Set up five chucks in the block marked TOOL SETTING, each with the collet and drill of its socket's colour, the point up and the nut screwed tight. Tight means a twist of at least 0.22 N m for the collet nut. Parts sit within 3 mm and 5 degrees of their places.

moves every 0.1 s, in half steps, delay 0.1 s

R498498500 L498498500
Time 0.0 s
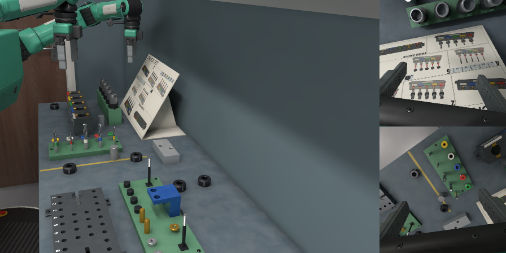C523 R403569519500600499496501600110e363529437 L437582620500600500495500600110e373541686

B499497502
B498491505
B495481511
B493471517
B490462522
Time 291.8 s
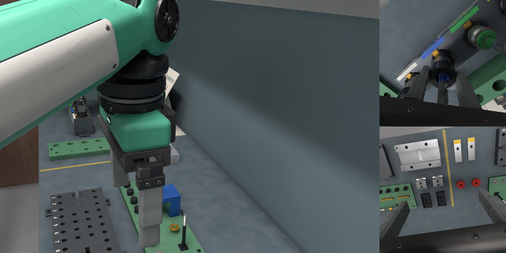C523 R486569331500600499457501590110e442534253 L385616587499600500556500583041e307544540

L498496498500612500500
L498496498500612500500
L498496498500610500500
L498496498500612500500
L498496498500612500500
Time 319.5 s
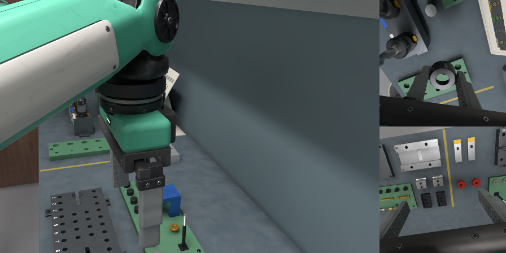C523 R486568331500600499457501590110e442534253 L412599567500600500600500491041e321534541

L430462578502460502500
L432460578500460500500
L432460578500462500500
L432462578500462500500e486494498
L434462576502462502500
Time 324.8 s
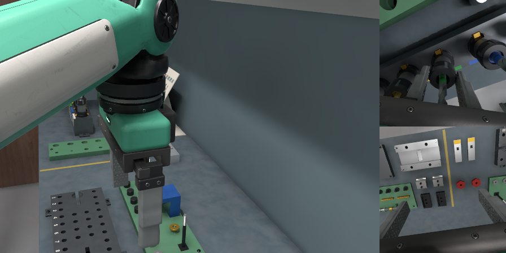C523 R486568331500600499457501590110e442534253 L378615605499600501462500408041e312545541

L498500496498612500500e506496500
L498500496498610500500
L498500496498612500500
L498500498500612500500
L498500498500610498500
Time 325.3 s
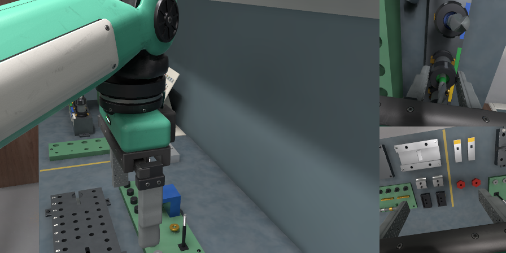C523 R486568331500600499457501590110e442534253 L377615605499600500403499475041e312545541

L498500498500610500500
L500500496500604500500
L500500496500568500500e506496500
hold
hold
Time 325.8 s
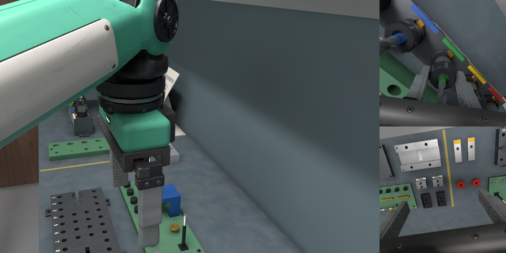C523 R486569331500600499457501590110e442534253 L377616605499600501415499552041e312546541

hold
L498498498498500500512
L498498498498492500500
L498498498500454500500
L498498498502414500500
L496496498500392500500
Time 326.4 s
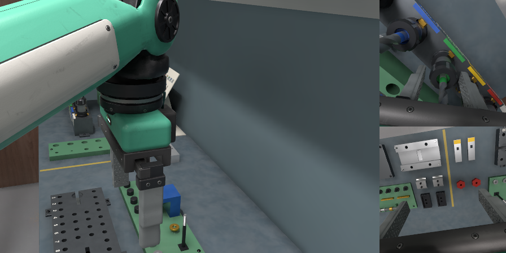C523 R486569331500600499457501590110e442534253 L377616605499600500409499540053e312546541

L498496498500388500500
L498498498500388500500e506492500
L498498498500388500500
L498496498500388500500
L498498498500388502500
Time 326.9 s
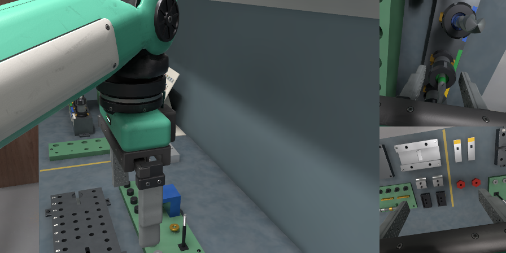C523 R486568331500600499457501590110e442534253 L377616605499600500417499444053e312545541

L498498498500390502500
L500498498502390500500
L498498498502388500500
L498498498500388500500e506496500
L498496498500390500500
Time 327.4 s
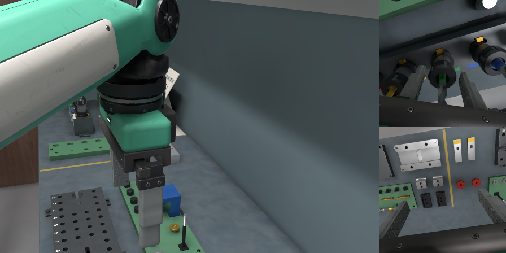C523 R486569331500600499457501590110e442534253 L377616605499600500505500400053e312546541

L500496498500388500500
L498498498500388502500
L498498498500390502500e506492498
L500498498502388500500
L500496498502388500500
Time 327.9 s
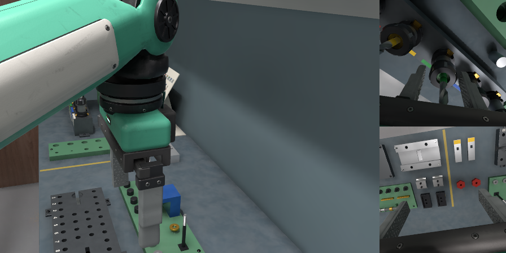C523 R486568331500600499457501590110e442534253 L377616606499600500592501461053e312544541

L498498496500390500500
L498498498500390500500
L498498498500388502500e506494498
L498498498500390502500
L500496498500390500500
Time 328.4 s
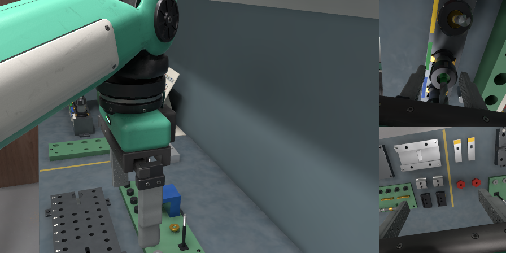C523 R486569331500600499457501590110e442534253 L377616605499600500587501550053e312544541

L500498498500390500500
L498498498500388500500
L498496498500388500500e506492500
L498496498500388500500
L500496496500396502500
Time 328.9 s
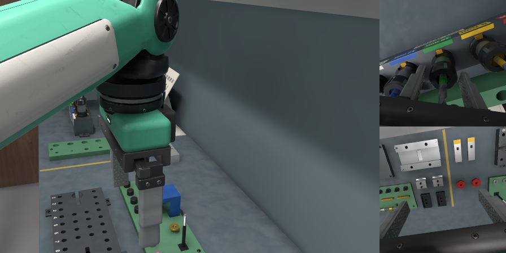C523 R486568331500600499457501590110e442534253 L377616605499600500503500600053e312544541

L498498496500434502500
hold
hold
hold
L498496500500500500460
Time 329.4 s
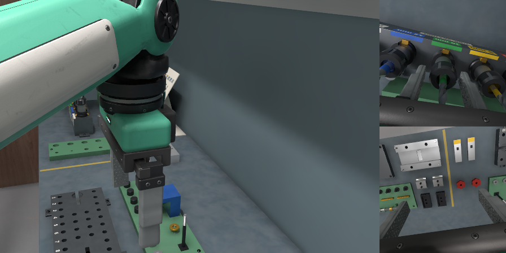C523 R486568331500600499457501590110e442534253 L377616605499600500455499589053e312543541

L498494500500500500460
L500494500500500500460
L500496498500508498490
L500496498500546498490
L498496498500586500490
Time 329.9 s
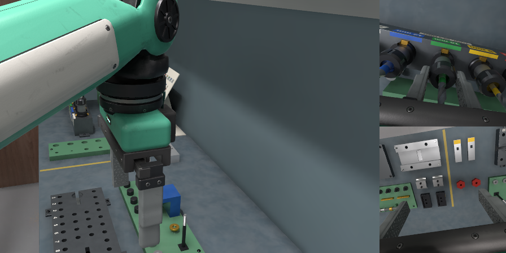C523 R486568331500600499457501590110e442534253 L377616606499600500460500592041e312543541

L498496498500608500500
L498496498500612498500e504496500
L498496498500612498500
L500496498500612500500
L498496496500612500500
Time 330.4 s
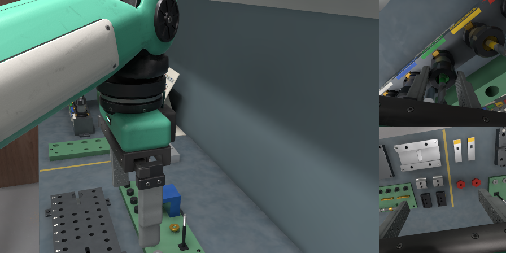C523 R486568331500600499457501590110e442534253 L377616606499600500554500584041e312543541

L498496496500612498500
L498496496500612500500
L498496496500612500500e506498500
L498496496498610500500
L498496496498612500500
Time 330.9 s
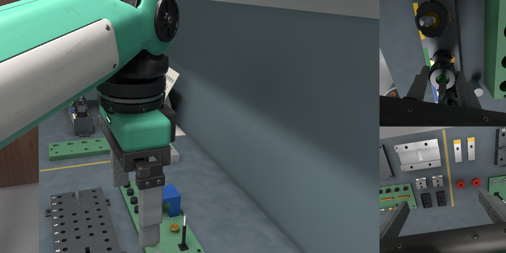C523 R486569332500600499457501590110e442534253 L377616606499600500599501488041e312544541

L498496496500612500500
L498496496500612498500
L496496496498612498500e502496498
L496496496498610500500
L498496496500612500500
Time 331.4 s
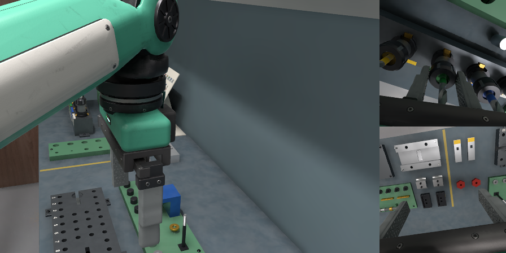C523 R486568332500600499457501590110e442534253 L377616606499600500551501414041e312545541

L498496498500612500500
L498496498498612498500
L498496498498612498500e506500500
L498496498500610500500
L498496498500610500500
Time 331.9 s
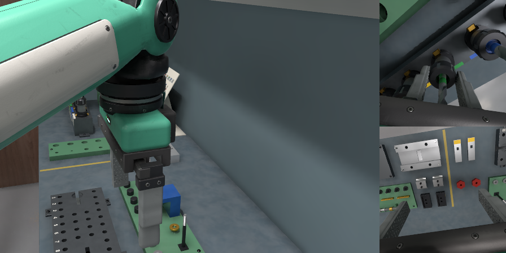C523 R486569331500600499457501590110e442534253 L377616606499600500453500412041e312545541

L498496498500612500500
L496496498500610500500e508496502
L496496498500610500500
L498496498500612500500
L498496498500612500500
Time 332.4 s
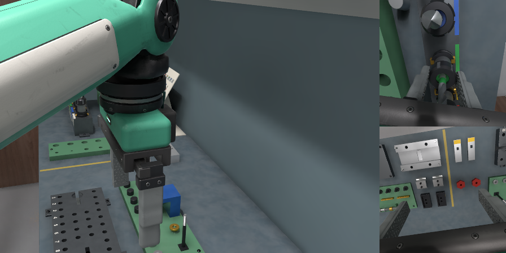C523 R486568331500600499457501590110e442534253 L377616606499600500400499505041e311546541

L498496500500604500500
L498496500500566500500
L498496498500524502500
hold
hold
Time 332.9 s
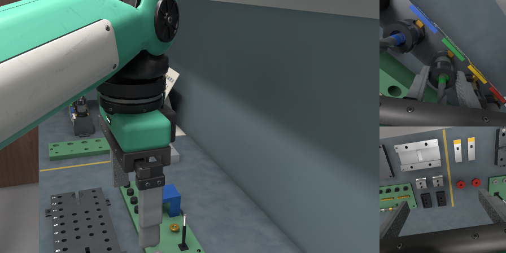C523 R486569331500600499457501590110e442534253 L377616606499600500415499552041e312546541

L498496500500500500512
L498496498
hold
hold
L500498498502492500500
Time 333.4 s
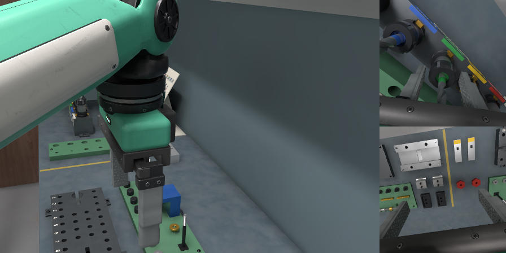C523 R486568331500600499457501590110e442534253 L377616606499600500415499552053e312546541

L500498498502454500500e506492500
L498496498500414500500
L498496498500392500500
L498498496500390500500
L498498496500388500500
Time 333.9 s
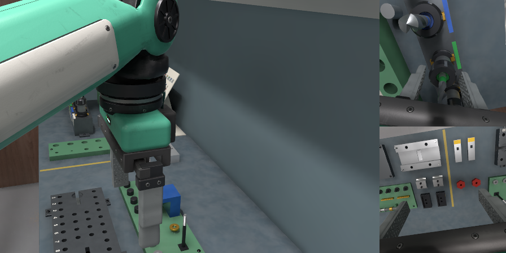C523 R486569331500600499457501590110e442534253 L377616606499600500400499492053e312545541

L498498498500388500500
L498498498500388500500e506494500
L500496498500388500500
L500496498500388500500
L498498498500388502500
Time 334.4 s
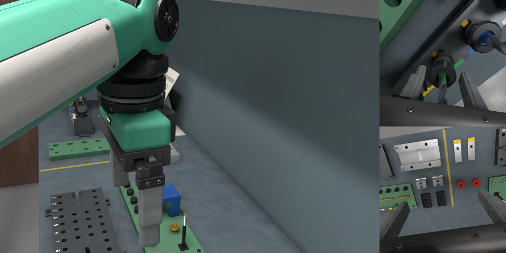C523 R486568331500600499457501590110e442534253 L377616605499600500455500411053e312545541

L498498498500388502500
L498498498502388500500e506496502
L498498498502390500500
L498496498500388500500
L498496498500390500500
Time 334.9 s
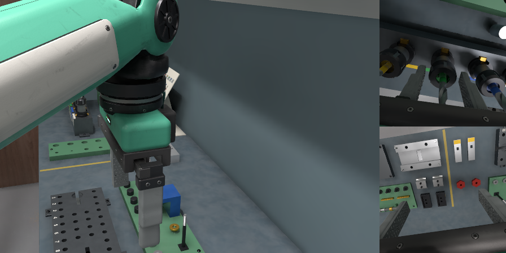C523 R486568331500600499457501590110e442534253 L377616606499600500562500421053e312545541

L500496498500390500500
L500498498500390502500e510494500
L498498498500388502500
L498496498502388500500
L498498496502388500500
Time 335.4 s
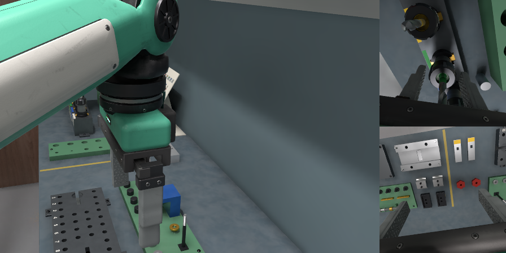C523 R486569331500600499457501590110e442534253 L377616606499600500599501512053e312544541

L498498498500390500500e506496500
L498498498500390500500
L500496498500390502500
L500496498500388502500
L500498498500388500500e508492500
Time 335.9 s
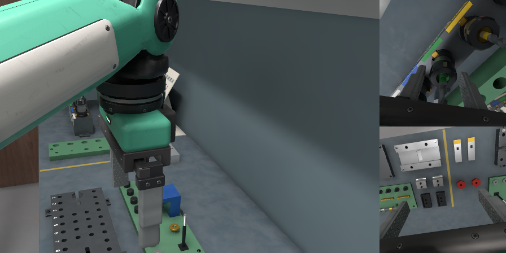C523 R486568331500600499457501590110e442534253 L377616606499600500542501591053e312544541

L498498498500388500500
L498496498500388500500
L498498496500396500500
L498498496500434500500
L498498498500474500500
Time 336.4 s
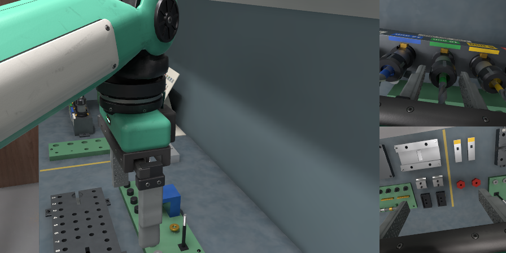C523 R486569331500600499457501590110e442534253 L377616605499600500455500590053e312543541

hold
hold
L498496498500502500460
L498496498500500500460
L500498498500500500460
L500498498500500500490
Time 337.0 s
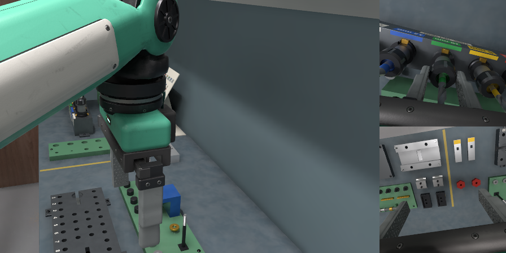C523 R486568331500600499457501590110e442534253 L377616606499600500454500589041e312543541

L500498498500508500490
L500498498500546500490
L500498498500588500500
L498498498500606500500e504494498
L500498498500612498500
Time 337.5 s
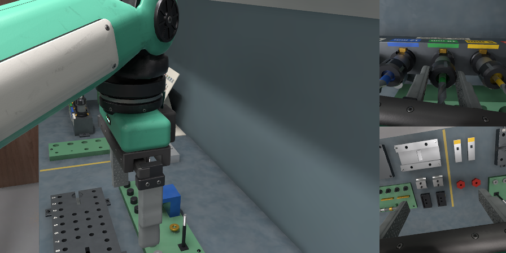C523 R486568331500600499457501590110e442534253 L377616606499600500494500600041e312543541

L500498498500612498500
L500498496500612498500
L500498496500612500500
L498498496500612498500
L498498496500612498500
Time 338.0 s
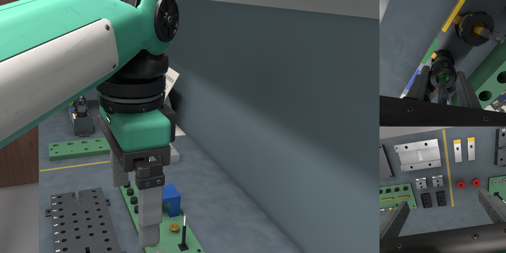C523 R486568332500600499457501590110e442534253 L377616606499600500576501565041e312544541

L498498496500612498500e504494500
L500498496500612500500
L500498496500614500500
L498498496498612498500
L498498496498610498500
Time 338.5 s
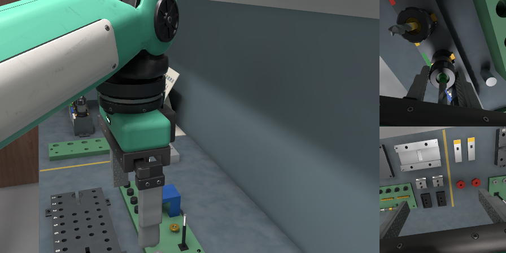C523 R486568331500600499457501590110e442534253 L377616606498600501591502458041e312544541

L498498496498610498500
L498498496498612498500
L498498496498612498500e504500500
L498498496498614498500
L498498496498612500500
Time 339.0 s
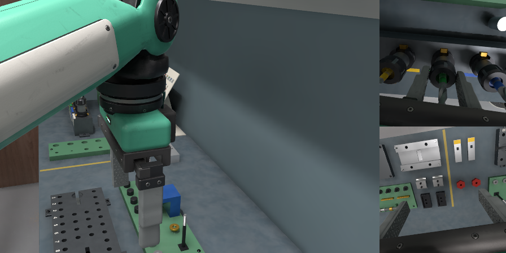C523 R486568331500600499457501590110e442534253 L377616606499600501522501402041e312545541

L498498496498612500500
L498498498498612500500e508498500
L498498498498612500500
L498498498498612500500
L498498498498610500500
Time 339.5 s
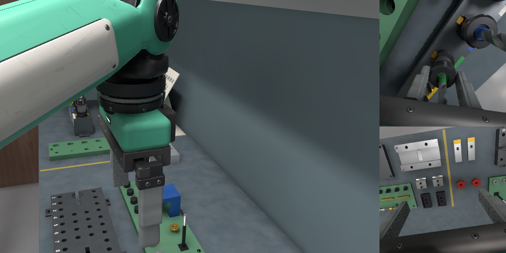C523 R486568331500600499457501590110e442534253 L377616606499600501428500431041e312545541

L498498498500612500500
L498498498500612500500e508494500
L498498498500614500500
L498498498500606500500
L498498498500566500500
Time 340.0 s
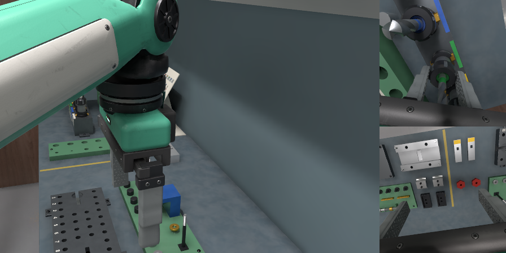C523 R486568331500600499457501590110e442534253 L377616605499600500406499535041e312546541

hold
L498498498500504500500
hold
hold
L498498498500500500512
hold
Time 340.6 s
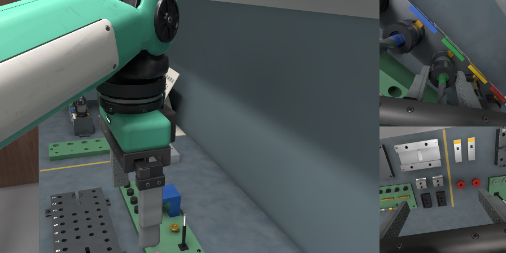C523 R486569331500600499457501590110e442534253 L377616606499600500415499553041e312546541

hold
L500496498
L500496498500492500500
L500496498500454500500
L498498498500412500500
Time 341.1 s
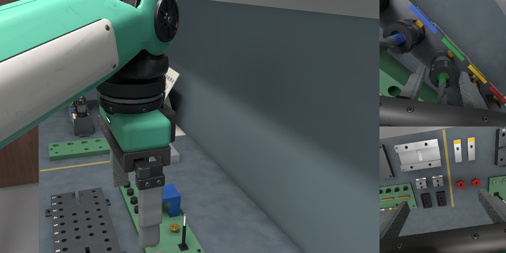C523 R486568331500600499457501590110e442534253 L377616606499600500414499551053e312546541

L498498498500394500500
L498498498500390500500
L498498498502388502500e508492500
L498498496502388502500
L500496496500388500500
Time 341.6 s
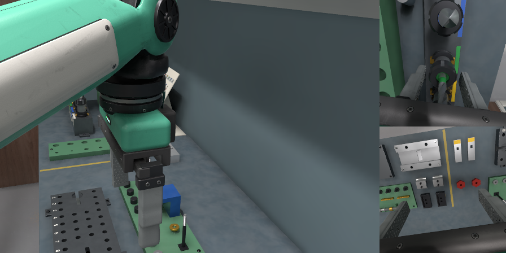C523 R486569331500600499457501590110e442534253 L377616606499600500412499453053e312545541

L498496498500388500500
L498496498500386500500
L498498498500388500500
L498498498500388500500e506492500
L500498498502390500500
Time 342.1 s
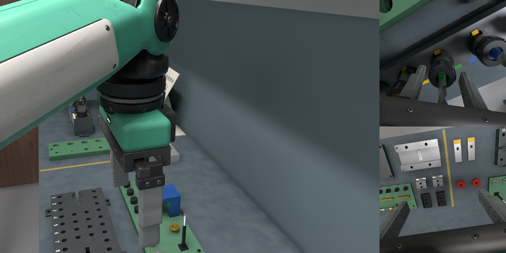C523 R486568331500600499457501590110e442534253 L377616605499600500495499400053e312545541

L500496498502388502500
L498498498500388502500
L498498498500386500500
L498498498500388500500
L498496498502388500500e504494500
